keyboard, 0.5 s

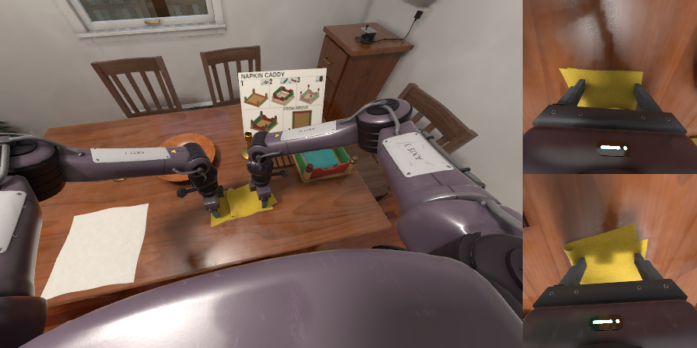R -1 656 334, 0 100 0, 27 0 -96, 89. L -181 656 293, 0 100 0, -20 0 98, 90. Base. Head -12 56. Camera 670, 0 83 56, 100 0 0

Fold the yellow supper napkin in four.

R> d15 f1 e1 L> x1
